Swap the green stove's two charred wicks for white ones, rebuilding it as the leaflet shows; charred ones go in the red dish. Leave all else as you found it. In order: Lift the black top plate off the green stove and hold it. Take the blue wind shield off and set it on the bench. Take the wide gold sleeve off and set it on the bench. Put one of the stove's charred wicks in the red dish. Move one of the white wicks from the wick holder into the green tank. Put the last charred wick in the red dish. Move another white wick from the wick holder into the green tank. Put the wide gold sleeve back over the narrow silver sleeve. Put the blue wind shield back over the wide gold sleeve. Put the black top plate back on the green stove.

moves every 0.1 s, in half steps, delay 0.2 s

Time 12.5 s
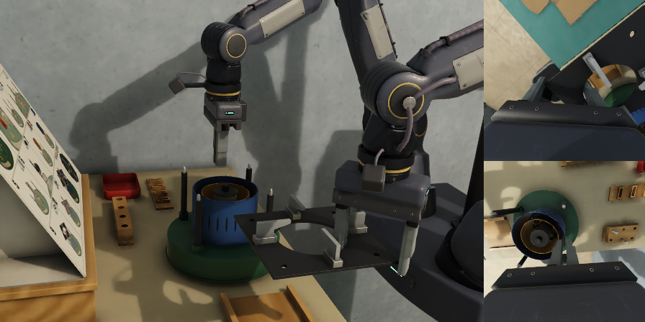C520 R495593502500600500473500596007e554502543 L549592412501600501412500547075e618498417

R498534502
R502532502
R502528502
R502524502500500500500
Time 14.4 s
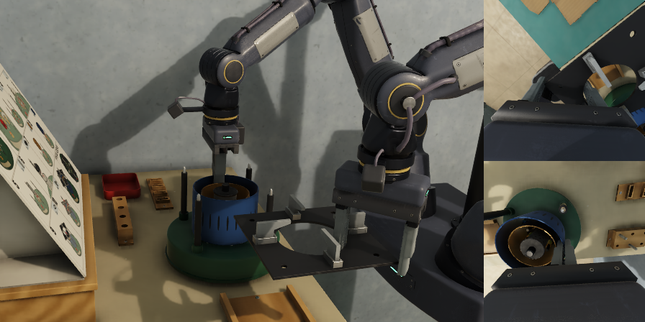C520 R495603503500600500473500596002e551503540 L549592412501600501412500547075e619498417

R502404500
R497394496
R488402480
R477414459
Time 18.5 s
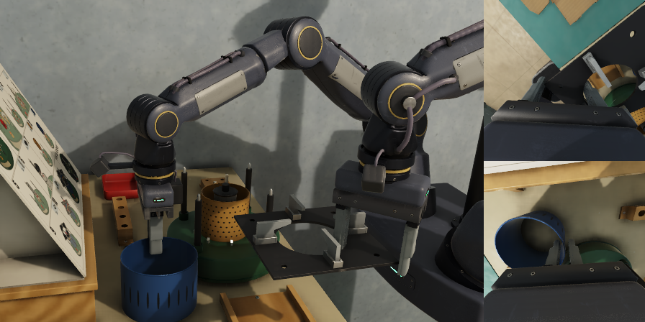C520 R470618460500600500473500596016e527533506 L549592412501600501412500547075e619498417

R503478504
R503460504
R505446507
R514442520
R529452542
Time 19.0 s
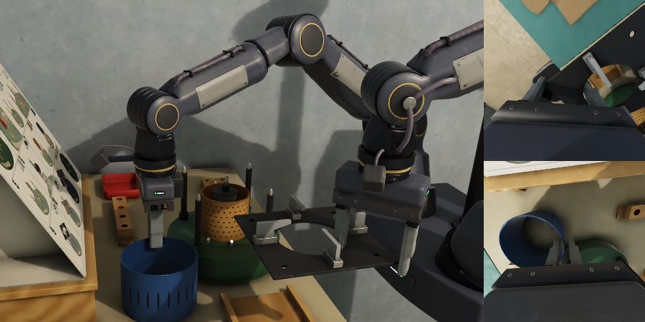C520 R470612460500600500473500596016e529530508 L549592412501600501412500547075e619498417

R543462564
R557468582
R562474589
R565476592
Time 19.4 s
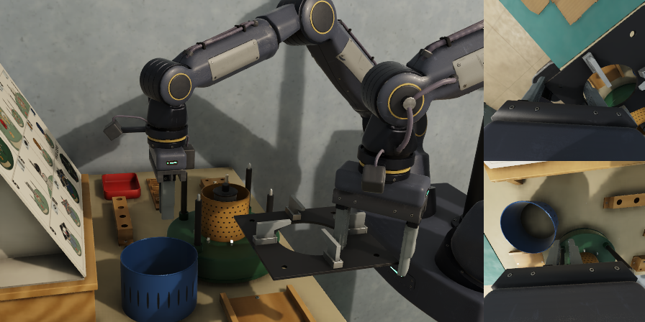C520 R477602470500600500473500596016e537517519 L549592412501600501412500547075e619498417

R562476591
R560476587
R551480572
R535486549
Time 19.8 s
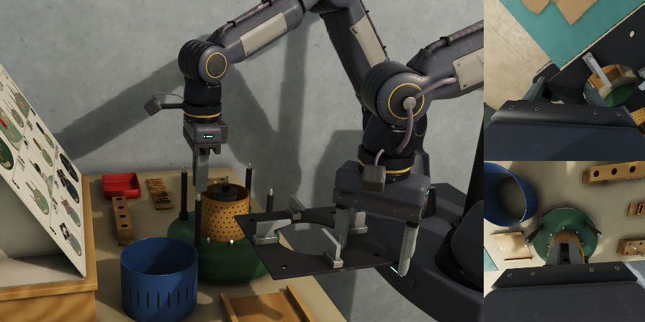C520 R490597489500600500473500596016e548505535 L549592412501600501412500547075e619498417

R519492525
R508496511
hold
hold
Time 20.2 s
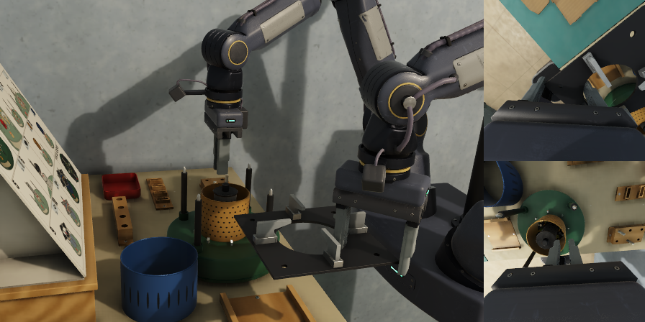C520 R496595498500600500473500596016e553502541 L549592412501600501412500547075e618498417

hold
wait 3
R500514502
R498528502
R498540500
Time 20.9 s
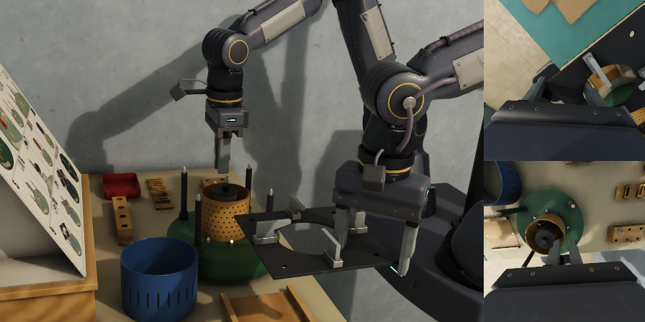C520 R496595498500600500473500596016e553502540 L549592412501600501412500547075e619498417

R500542500
R502540502
R502530502
R502514502
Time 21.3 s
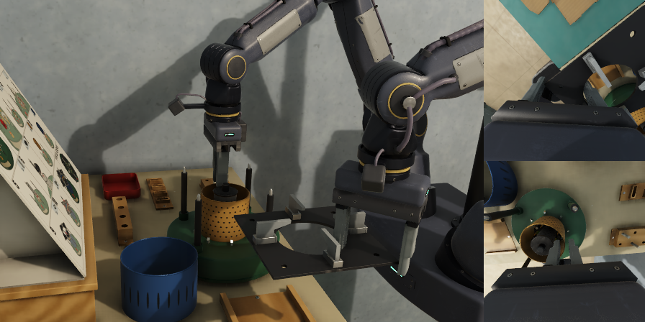C520 R496604498500600500473500596016e549504538 L549592412501600501412500547075e619498417

R502504502
hold
hold
R500498500500500502484
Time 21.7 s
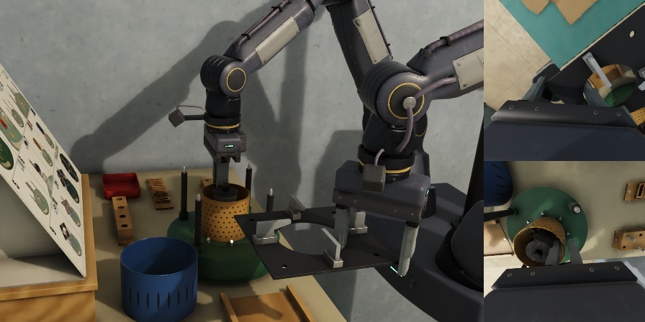C520 R496607499500600500473500596016e548505537 L549592412501600501412500547075e619498417

hold
R502498502500500500500
hold
hold
hold
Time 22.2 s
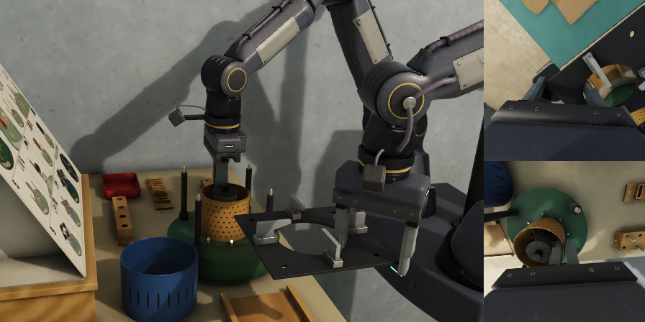C520 R496607498500600500473500596003e548505537 L549592412501600501412500547075e619498417

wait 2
R502488502
R502472502
R502446502
R500424500
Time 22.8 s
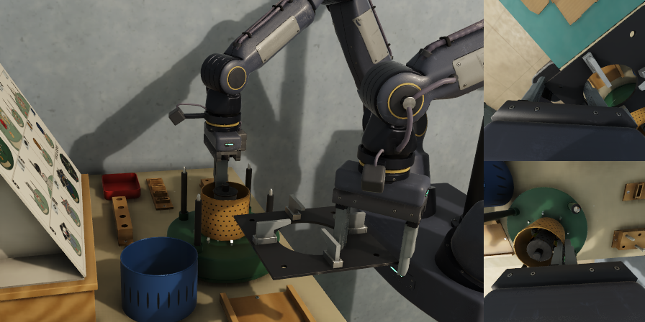C520 R496605499500600500473499596002e550504538 L549592412501600501412500547075e619498417

R493406497
R485404494
R468422489
R446442483
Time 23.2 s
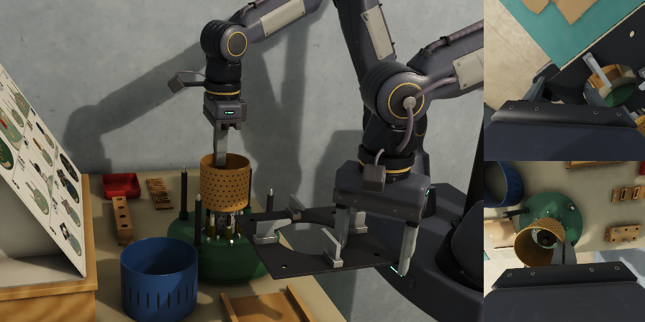C520 R494587498500600500473500596002e554502541 L549592412501600501412500547075e619498417

R425476476
R408500471
R402522470
R401534468
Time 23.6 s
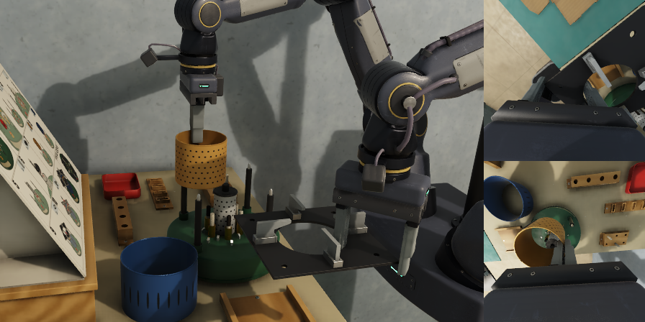C520 R479580493500600501473499596002e545507533 L549592412501600501412500547075e619498417

R407548469
R416558474
R434574481
R455586487
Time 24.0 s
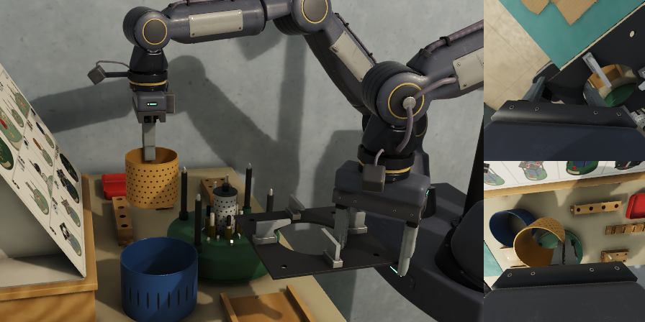C520 R459590486501600501473499596002e528524522 L549592412501600501412500547075e619498417

R477598494
R494596499
R502578502
R502556502
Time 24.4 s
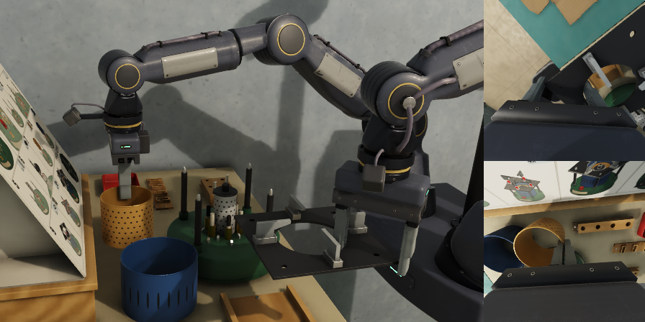C520 R452610484500600501473499596002e521535518 L549592412501600501412500547075e619498417

R500536502
R502524502
hold
hold
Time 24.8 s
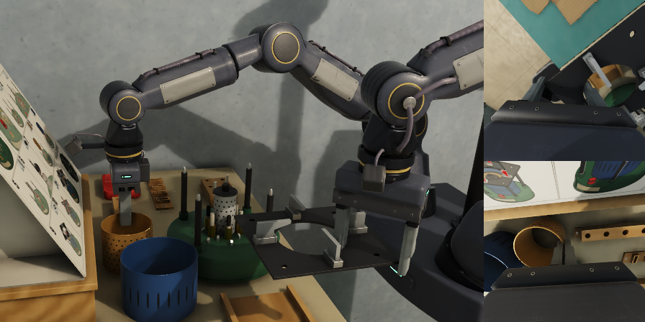C520 R452620484500600500473500596002e520538518 L549592412501600501412500547075e619498417

hold
R502498502
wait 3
R502498502500500500514
hold
R502500500
hold
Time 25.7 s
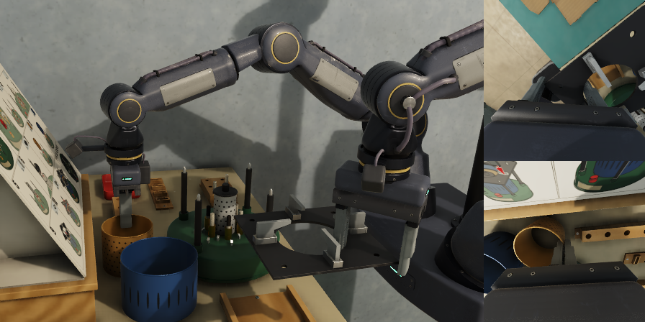C520 R452620484500600500473500596003e520537518 L549592412501600501412500547075e619498417

hold
R500486502
R500472502
R502458502500504500500
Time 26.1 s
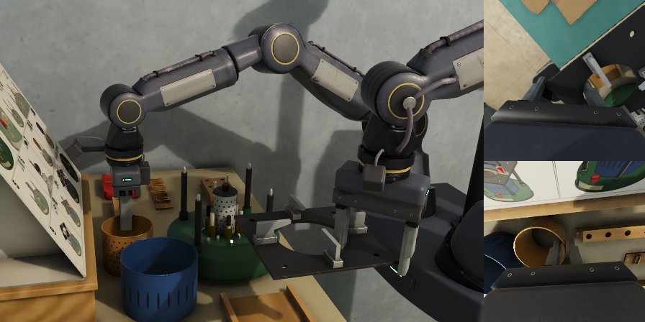C520 R452620484500600500473500596016e520538518 L549592412501600501412500547075e619498417

R506452501500510500500
R514454502500520500500
R526462500500532500500
R538470497500538500500
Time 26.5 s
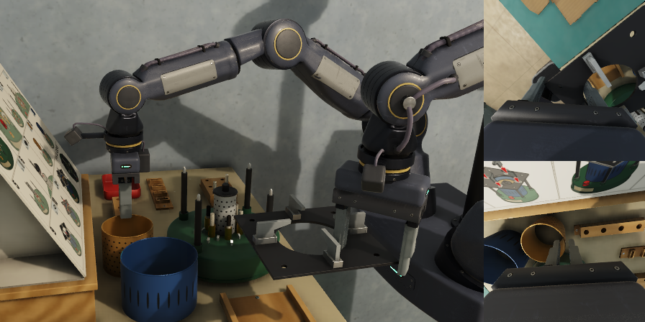C520 R453611484500600500478500598016e522533518 L549592412501600501412500547075e619498417

R542476497500540500500
R546482496500540500500
R548486496500538500500
R546486498500538500500
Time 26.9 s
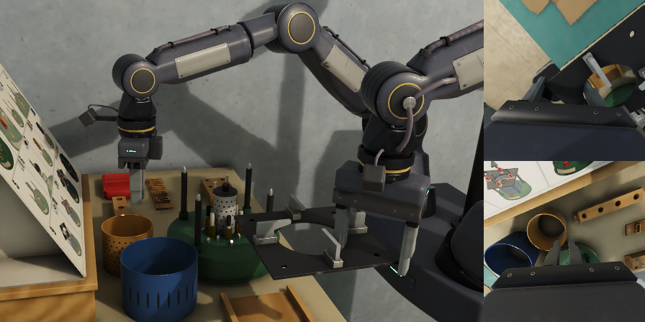C520 R460605483500600500507500600016e529525519 L549592412501600501412500547075e619498417

R548484496500540500500
R548486496500540500500
R550486495500540500500
R548486498500540500500
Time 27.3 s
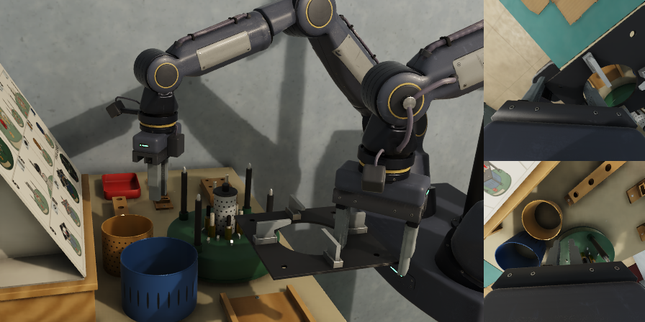C520 R471602482500600500535500594016e536517519 L549592412501600501412500547075e619498417

R548486496500540500500
R546488496500538500500
R548486498500540498500
R548486496500540498500
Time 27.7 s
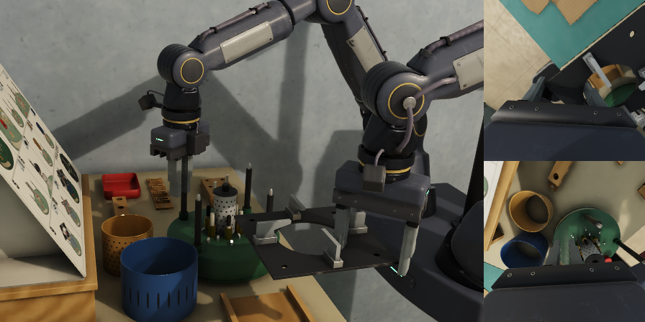C520 R480600481500600501561500579016e544511519 L549592412501600501412500547075e619498417

R546486496500540500500
R548486496500540500500
R550486497500540500500
R546488498500538500500
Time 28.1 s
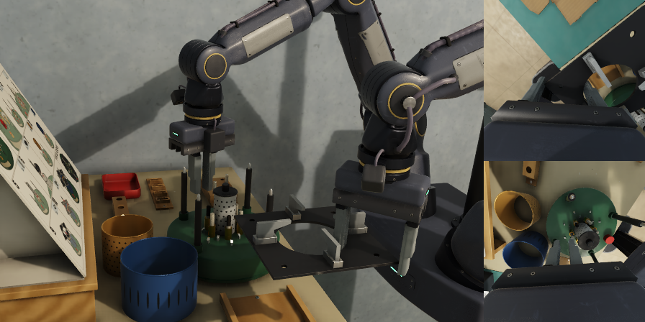C520 R490597480500600500582500558016e552506519 L549592412501600501412500547075e619498417

R542488497500534500500
R534490498500528500500
R522494500500520500500
R510496500
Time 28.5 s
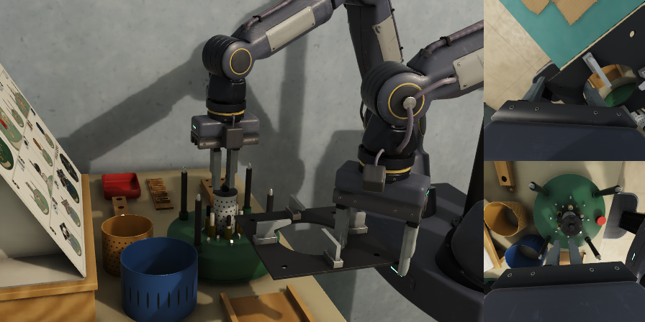C520 R500595479500600500594500534016e559503519 L549592412501600501412500547075e618498417

hold
R502498502500500500500
hold
hold
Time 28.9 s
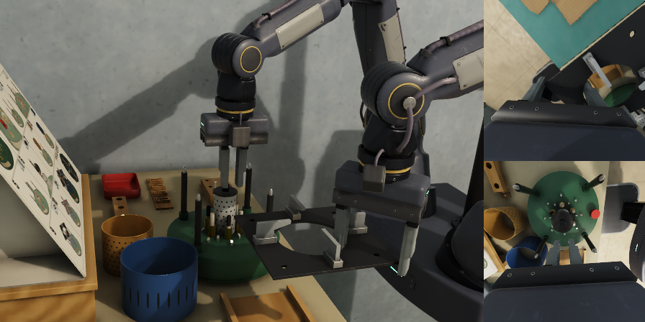C520 R501594479500600500596500528016e560502519 L549592412501600501412500547075e618498417

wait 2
R502512502
R502528502
R502548502
R500562502498500500500
R501560504
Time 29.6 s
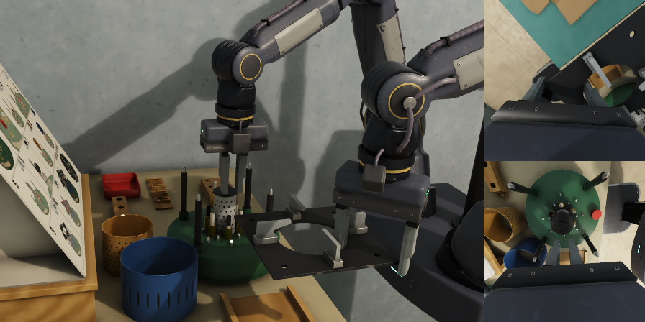C520 R502600479500600500596500528016e558504517 L549592412501600501412500547075e619498417

R503550504
R502538502
R502528502
R502514502
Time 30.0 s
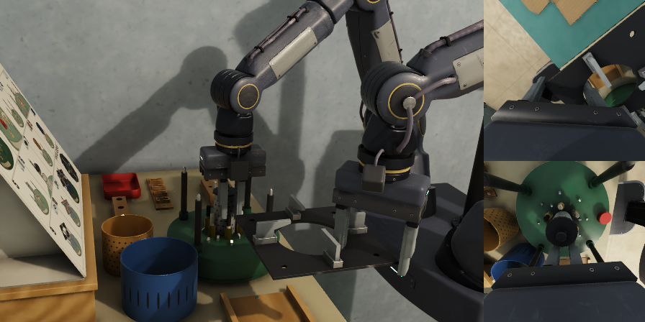C520 R502612479500600500596500528016e554506514 L549592412501600501412500547075e619498417

hold
hold
R500498502500500500484
hold
hold
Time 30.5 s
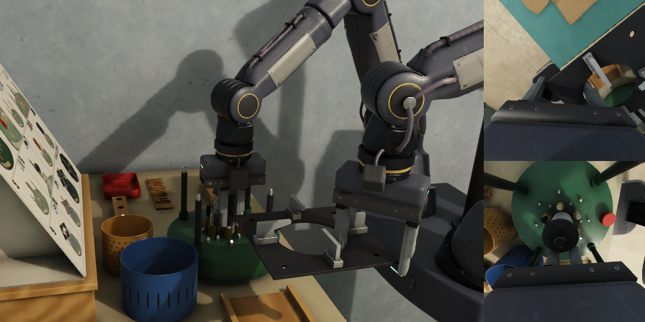C520 R502614479500600500596500528016e554507513 L549592412501600501412500547075e619498417

hold
hold
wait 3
R502486502
R502472502
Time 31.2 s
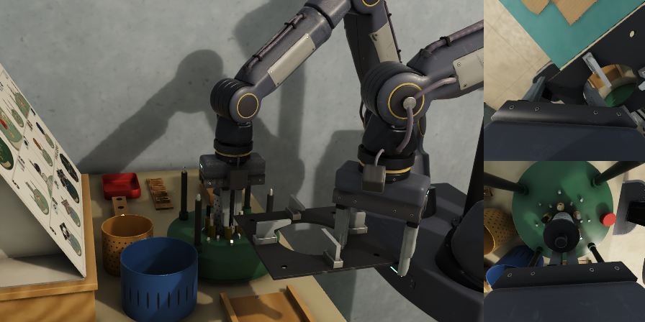C520 R501614479500600500596500528007e554507513 L549592412501600501412500547075e619498417

R502456502
R502442502
R502418502
R500404502
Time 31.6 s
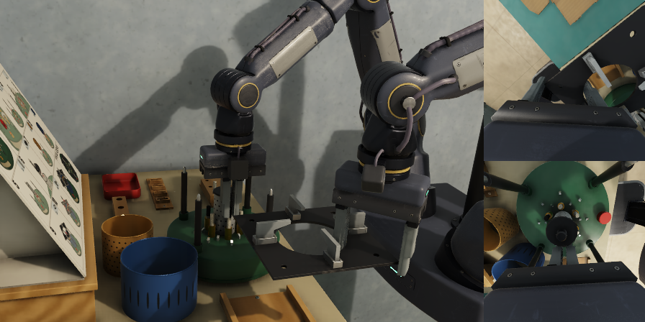C520 R502606479500600500596500528007e556505516 L549592412501600501412500547075e619498417

R496418511500498502500
R490438522501494504500
R476460549501490508500
R460482576500488510500
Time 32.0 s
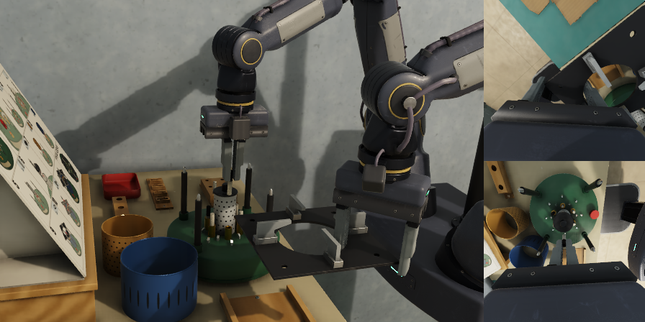C520 R500589481499600500596501530007e561501523 L549592412501600501412500547075e618498417

R451504594500488512500
R448518596500486512500
R444522599500486514500
R444524597500486514500
